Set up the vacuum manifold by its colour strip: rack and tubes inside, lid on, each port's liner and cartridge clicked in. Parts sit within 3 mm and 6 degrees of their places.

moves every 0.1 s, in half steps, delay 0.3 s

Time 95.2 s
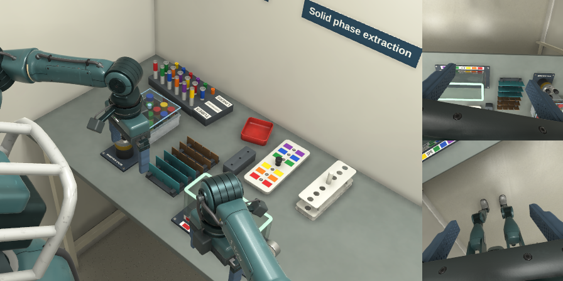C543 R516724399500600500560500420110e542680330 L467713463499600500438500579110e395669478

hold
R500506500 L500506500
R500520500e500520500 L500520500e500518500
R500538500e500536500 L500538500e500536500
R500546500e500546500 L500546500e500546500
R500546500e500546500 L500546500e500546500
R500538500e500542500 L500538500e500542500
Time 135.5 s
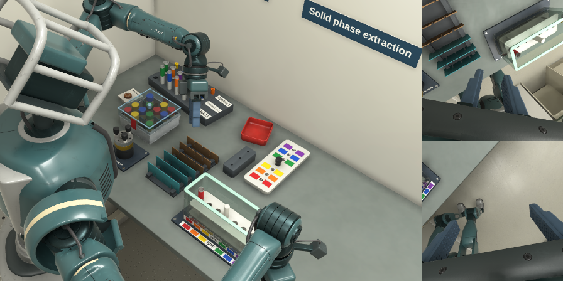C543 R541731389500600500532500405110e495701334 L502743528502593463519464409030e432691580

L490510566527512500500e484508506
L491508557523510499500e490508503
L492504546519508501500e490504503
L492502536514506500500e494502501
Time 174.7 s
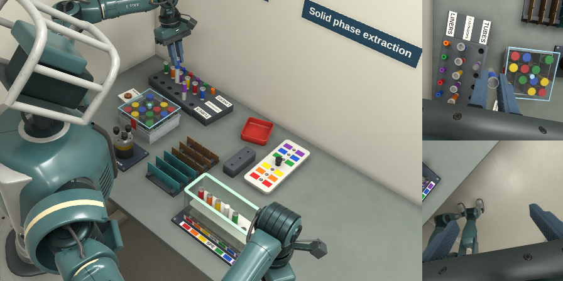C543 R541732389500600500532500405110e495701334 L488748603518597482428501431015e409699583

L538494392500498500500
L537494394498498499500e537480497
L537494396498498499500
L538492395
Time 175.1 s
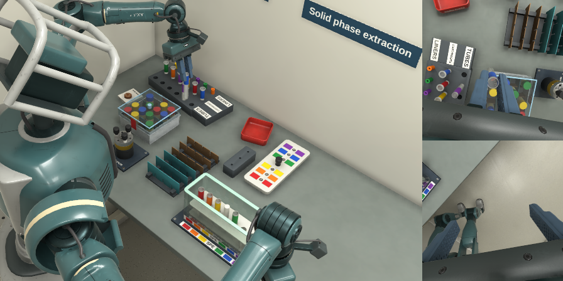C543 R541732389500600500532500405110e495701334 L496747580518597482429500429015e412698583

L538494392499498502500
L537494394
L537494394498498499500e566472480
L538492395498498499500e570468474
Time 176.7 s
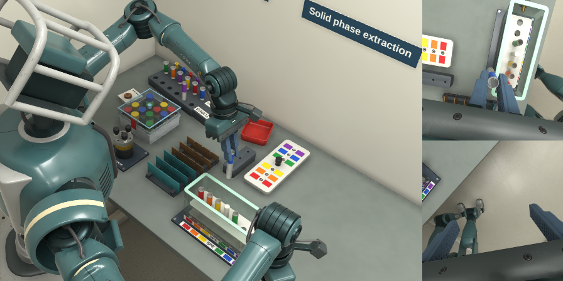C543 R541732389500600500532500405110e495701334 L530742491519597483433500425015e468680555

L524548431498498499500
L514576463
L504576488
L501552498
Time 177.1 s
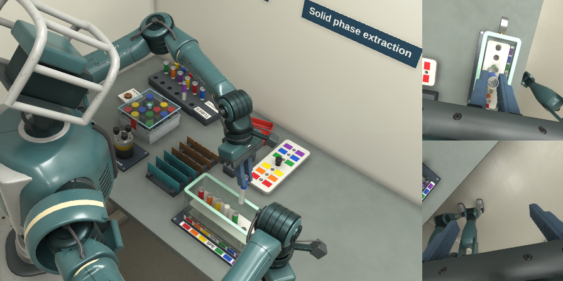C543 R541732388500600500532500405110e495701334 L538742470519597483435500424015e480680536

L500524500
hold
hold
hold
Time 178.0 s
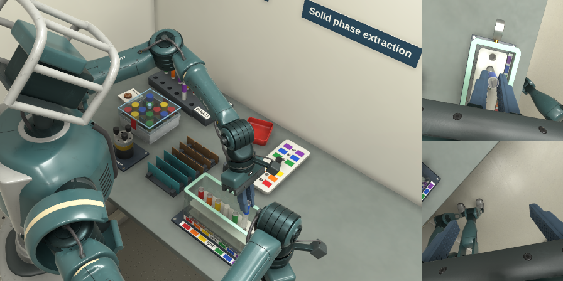C543 R541732389500600500532500405110e495701334 L539757465520597483435500424015e484687532

L500550500
L500542500
L500534500
L501518498
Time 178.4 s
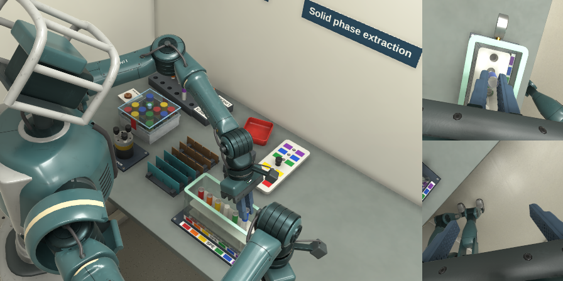C543 R541732389500600500532500405110e495701334 L539766465519596482435499424015e485692532

hold
hold
hold
L500500500500500500511
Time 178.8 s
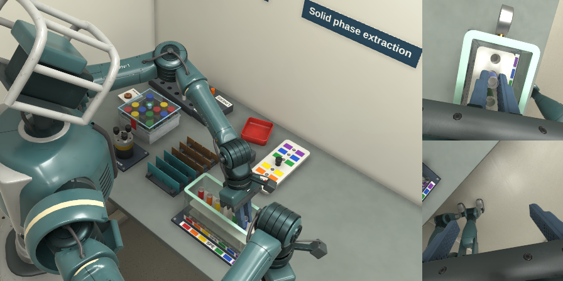C543 R541732389500600500532500405110e495701334 L539773465520596482435499424015e486696531

hold
hold
hold
L500490500
L500476500
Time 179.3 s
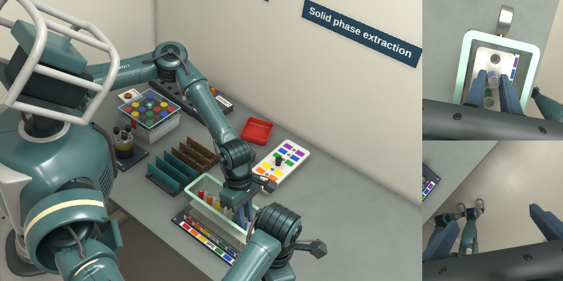C543 R541732389500600500532500405110e495701334 L540773465520596482435499424025e486696531

L497454508500500500504
L494430518500498500500e484454518
L487434545502492501500
L479466574502484501500
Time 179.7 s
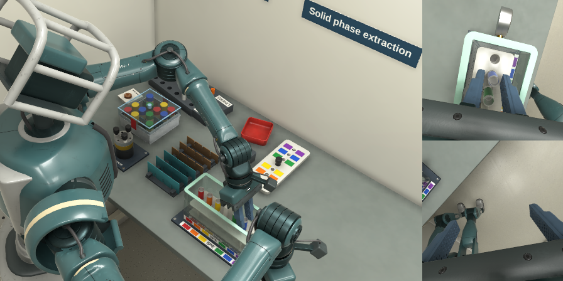C543 R541732389500600500532500405110e495701334 L540771465520596482435499424026e486695532

L472494598500478500500
L469502608500476500500
L469502608500478500500
L469502608500478500500
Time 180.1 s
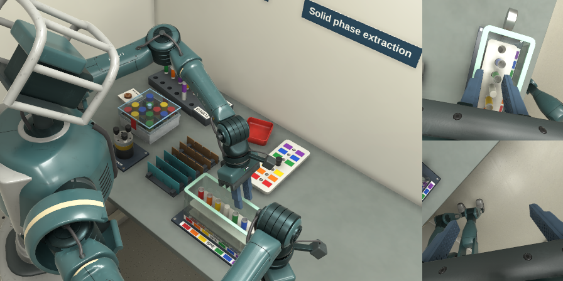C543 R541732388500600500532500405110e495701334 L537759474520597484439499420030e481687539

L469504608502478501500e434490568
L469504608502478501500
L469502608502478501500
L468502607502478501500
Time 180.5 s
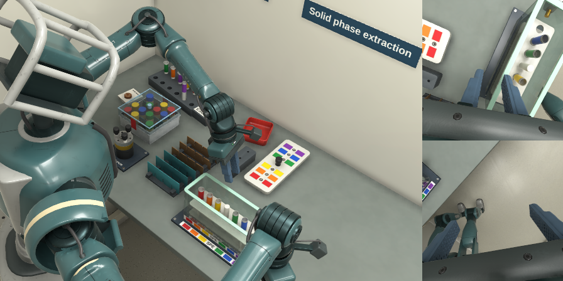C543 R541732388500600500532500405110e495701334 L529760499524596487456499410030e465684560

L468502610502478501500
L469502608500478500500e424508544
L468502610500476500500
L468502607502478501500
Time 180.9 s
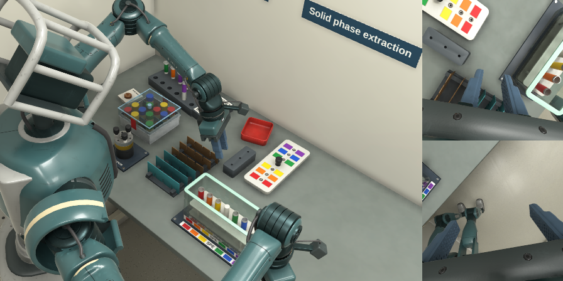C543 R541732389500600500532500405110e495701334 L523760519525597491469499405030e453685569

L469502608502478501500
L469502608502478501500
L468502607500478500500
L468500610500478500500
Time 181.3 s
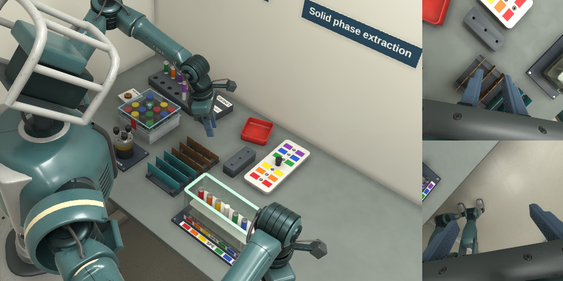C543 R541732389500600500532500405110e495701334 L515761542526597495485499401030e437688578

L468500610502476501500
L469500608503476500500
L466502609503478500500
L466502609500478500500
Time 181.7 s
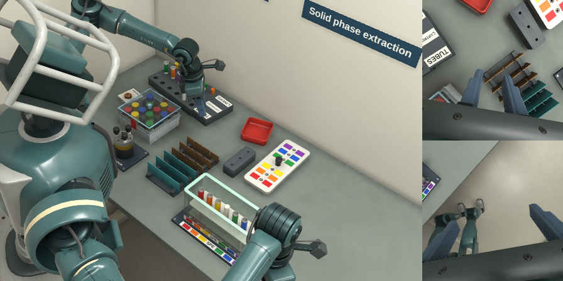C543 R541732389500600500532500405110e495701334 L507761568526597500503499400030e420695583

L468502607500478500500
L468502610502478501500
L470508601502478501500
L473516589500480500500
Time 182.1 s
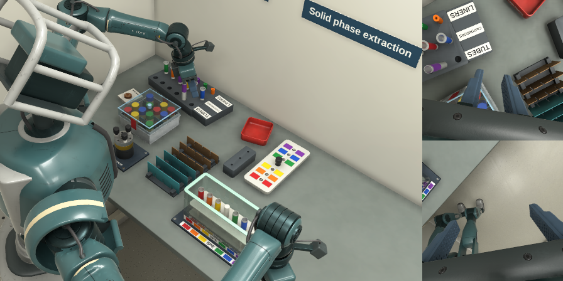C543 R541732389500600500532500405110e495701334 L501761587526597504517499401030e413698583

L481524565500486500500
L489532536
L496528512
hold
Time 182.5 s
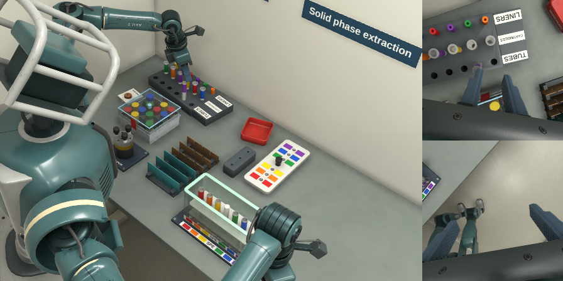C543 R541732389500600500532500405110e495701334 L494763608524597508532500405030e409700583

L500504500
hold
L500500500500498500500
hold
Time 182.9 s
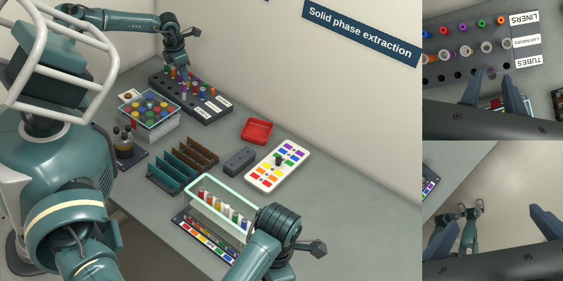C543 R541732389500600500532500405110e495701334 L492768613524597509535500406030e410702584

hold
L501510498
L503520500
L502532501
L500538500
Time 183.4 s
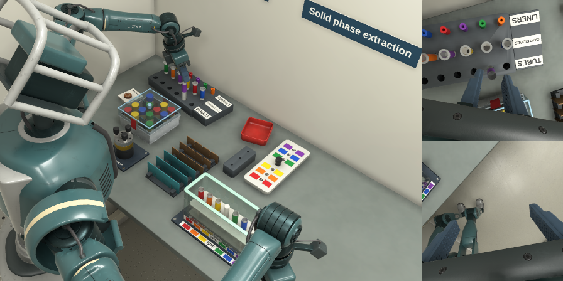C543 R541732389500600500532500405110e495701334 L492768613524597509536500407030e410702584

L501536498
L501526498
hold
L500504500
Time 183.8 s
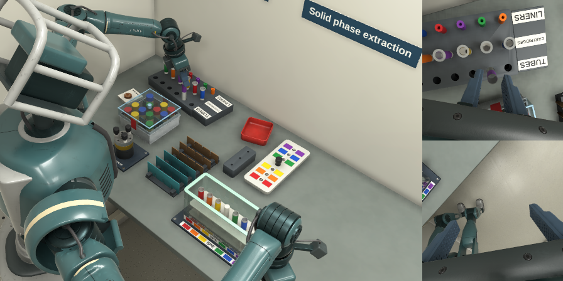C543 R541732389500600500532500405110e495701334 L492774613524597509536500407030e411703584

hold
L500500500500500500482
hold
hold
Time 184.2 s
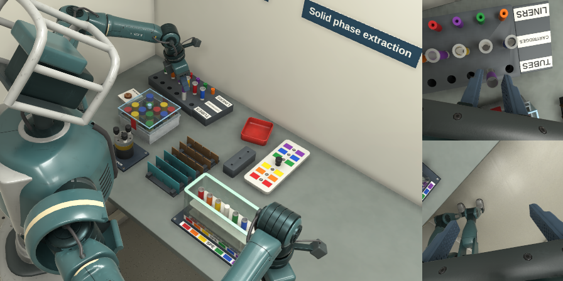C543 R541732389500600500532500405110e495701334 L493778613524597509536500407030e412703584

hold
L500492500500500500496
L500476500
L500446500
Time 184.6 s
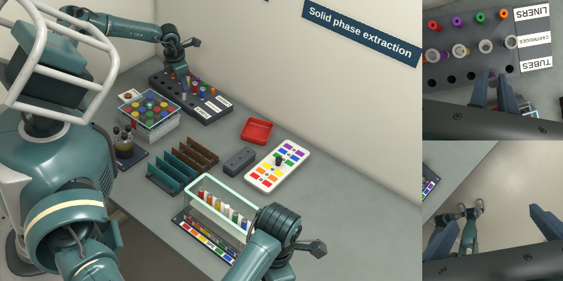C543 R541732389500600500532500405110e495701334 L493778613524597509536500407014e412703584

L500416500
L503400490
L509400470
L517418446500506500500
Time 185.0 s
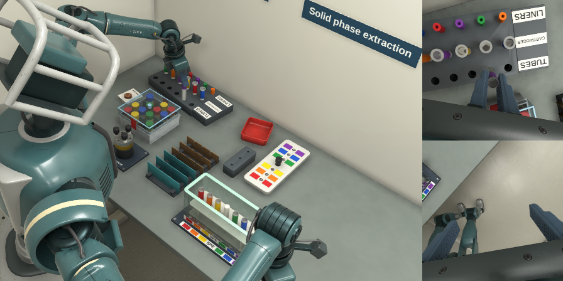C543 R541732389500600500532500405110e495701334 L493770613524597509536500407014e410702584

L525444424502516501500
L531470409500524500500e516482499
L536486398500524500500
L536494391500524500500
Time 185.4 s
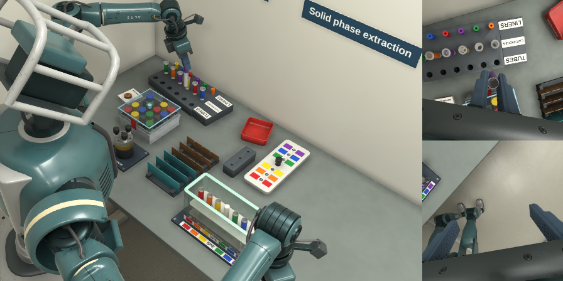C543 R541732389500600500532500405110e495701334 L495752607525597509534500406014e409700583

L536496388499522502500
L536494391497522500500
L535492392498522499500e547476492
L536492388498522499500e551474490
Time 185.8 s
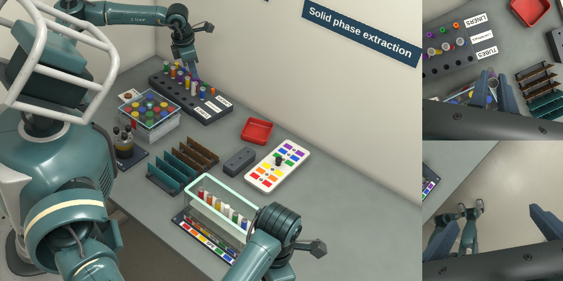C543 R541732389500600500532500405110e495701334 L502748587525597506518501402014e413696583

L535492390500522500500e559474486
L535494390500522500500e564476482
L536494391498522499500e568476477
L536492391498522499500
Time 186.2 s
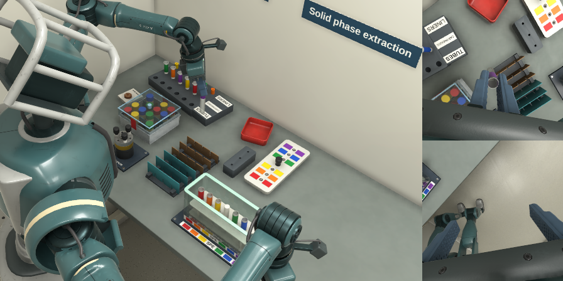C543 R541732389500600500532500405110e495701334 L510746564526597501502500400014e423692582

L535492390500522500500
L535494390499522502500
L535494392497522500500
L535492392498522499500e572482451
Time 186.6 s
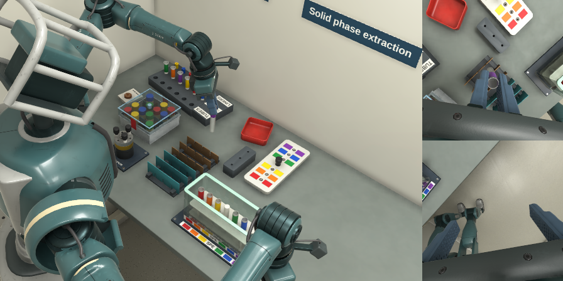C543 R541731389500600500532500405110e495701334 L519745538526597496484501401014e442686575

L535492390498522499500e572480444
L535492390500522500500
L535494392500522500500
L535494392498522499500
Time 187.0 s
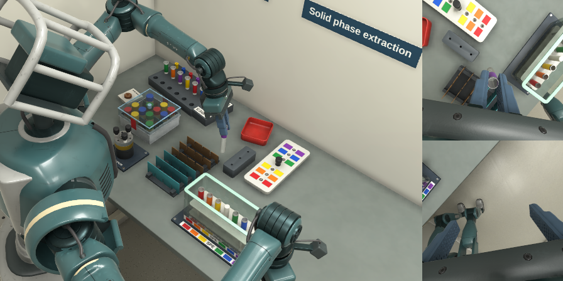C543 R541732389500600500532500405110e495701334 L526744518524597492471500404014e454683568

L534492391498522499500
L534492391500522500500
L534492391500522500500
L534498394498522499500
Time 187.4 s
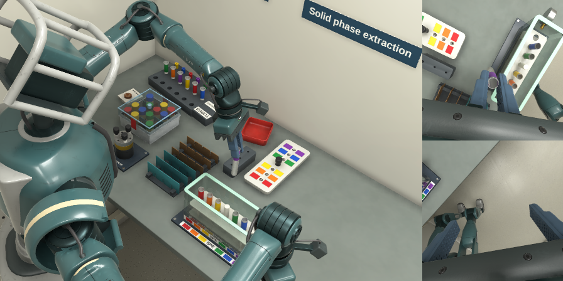C543 R541732389500600500532500405110e495701334 L533742495523597489455500410014e469681554

L532504400498522499500
L525530420498518499500
L515566452
L508580479e514534480
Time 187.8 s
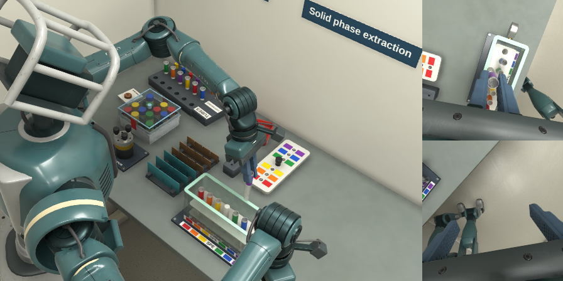C543 R541732388500600500532500405110e495701334 L541741472520597485442500419014e481683537

L503562495
L500538500
hold
hold
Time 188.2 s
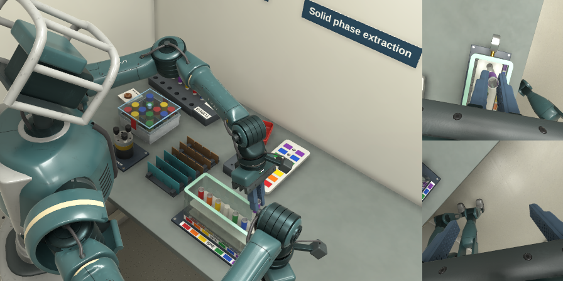C543 R541732389500600500532500405110e495701334 L545752460519597483435500424014e486689526

hold
hold
L501508498
L502520497
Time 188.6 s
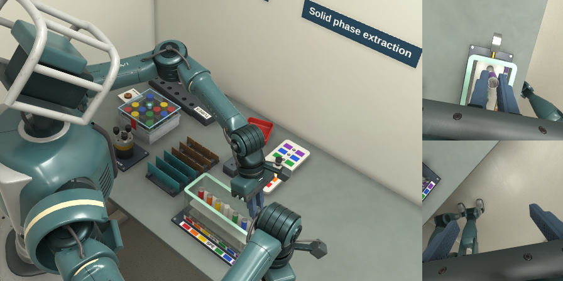C543 R541732389500600500532500405110e495701334 L545757460520597483435500424014e487691526

L501534498
L500544500
L500552500
L500550500
L500544500
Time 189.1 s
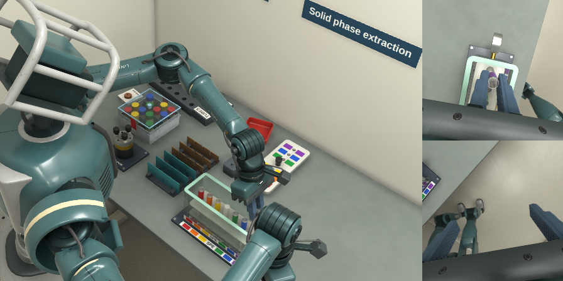C543 R541732389500600500532500405110e495701334 L545760460520597483435500424014e487693526

L502534501
L501518498
hold
hold
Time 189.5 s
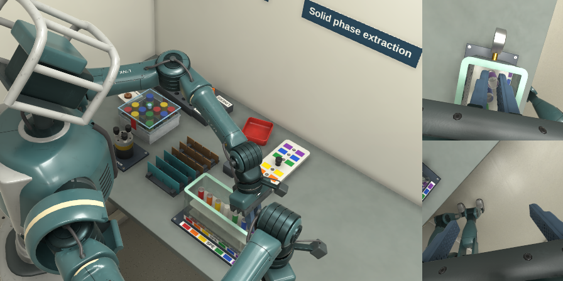C543 R541732389500600500532500405110e495701334 L545772460520597483435500424014e488700525

hold
hold
L500500500500500500512
hold
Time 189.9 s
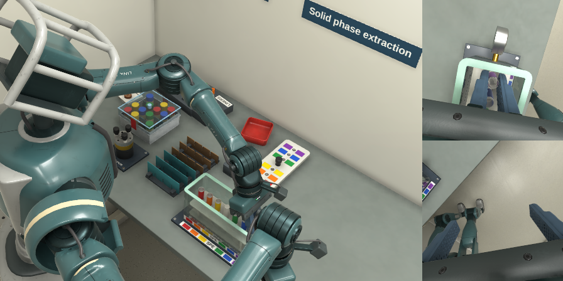C543 R541732389500600500532500405110e495701334 L545773460520597483435500424014e489700525

hold
hold
L500492500
L500478500
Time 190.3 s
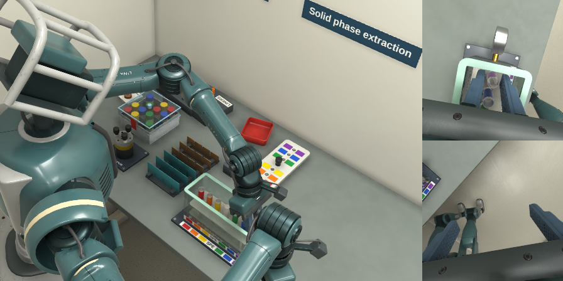C543 R541732389500600500532500405110e495701334 L545773460520597483435500424026e489700525

L501452506
L503426512
L512430535498494499520
L522464565500482497500
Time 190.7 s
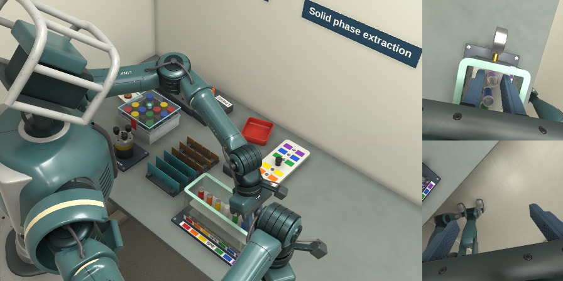C543 R541732389500600500532500405110e495701334 L545771460520597483435500424026e488699525

L531496591500472497500
L534508600500470497500
L535510606500470497500
L536510604500470497500e484504540
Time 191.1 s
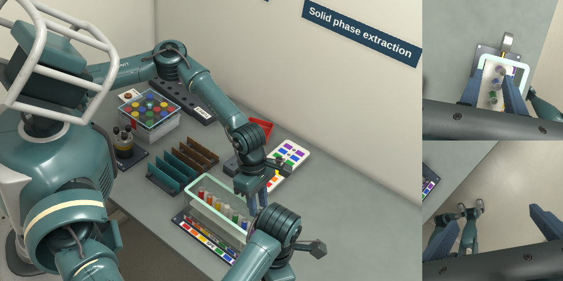C543 R541732388500600500532500405110e495701334 L548759467522596484440500420036e486693530

L536512607500470497500e483504537
L535510606500470497500e483506534
L534510608500470497500e486510530
L536510607500470497500e488512523
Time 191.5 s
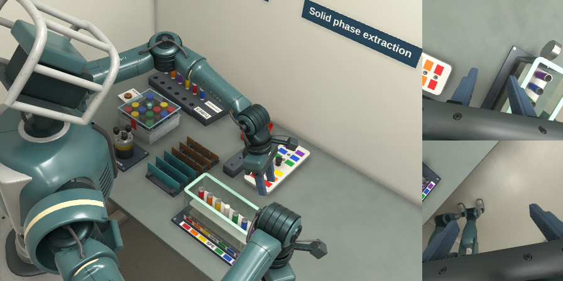C543 R541731389500600500532500405110e495701334 L555761489527596489459501409046e482694540

L536510607500470497500
L534510608500470497500
L531512601498468496500
L527514586499466494500
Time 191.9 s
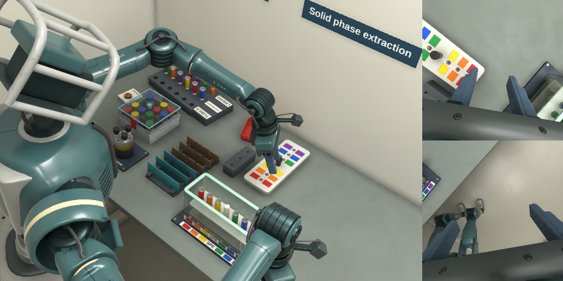C543 R541732389500600500532500405110e495701334 L562763512530595494480501402046e479696547

L523530571500472497500
L521554560501486498500
L516564543
L508556523
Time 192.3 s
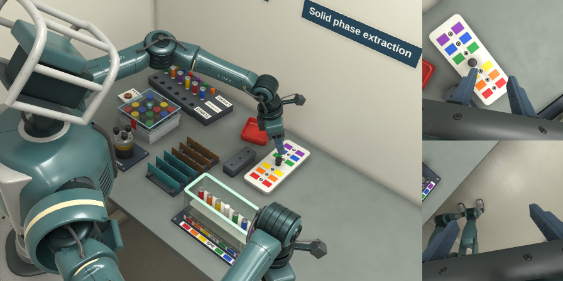C543 R541731389500600500532500405110e495701334 L568765533534594501503500400046e478700549

L503532507500500500500
L500514500
hold
hold
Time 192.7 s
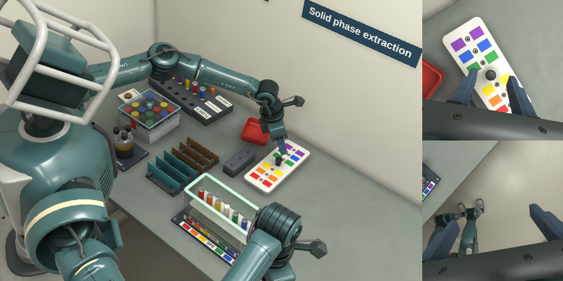C543 R541732389500600500532500405110e495701334 L571777543534594503509500400046e479708547

hold
L498514499
L500530497
L500546497
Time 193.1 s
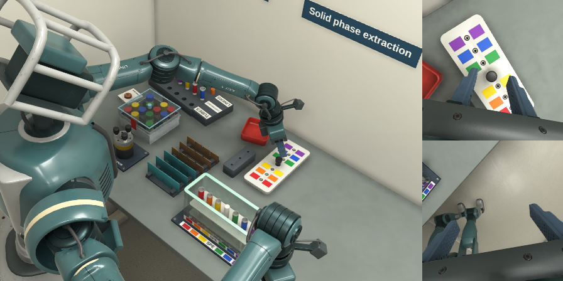C543 R541732389500600500532500405110e495701334 L571778543534594503509500400046e480709547

L501552498
L500548500
L500538500
L500520500
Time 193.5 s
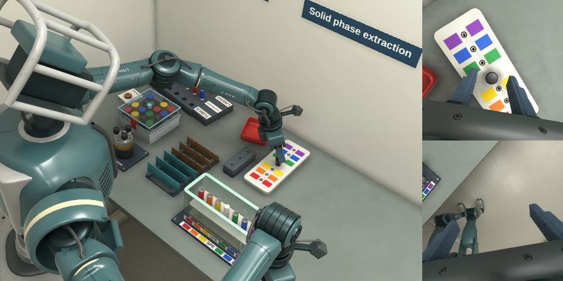C543 R541732389500600500532500405110e495701334 L571785542534594503509500400046e480712546

hold
hold
L500500500500500500460
L500500500500500500460
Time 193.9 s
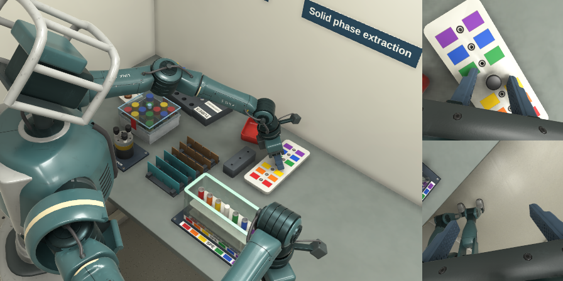C543 R541732389500600500532500405110e495701334 L571792542534594503509500400046e481717543

L500500500500500500460
hold
hold
hold
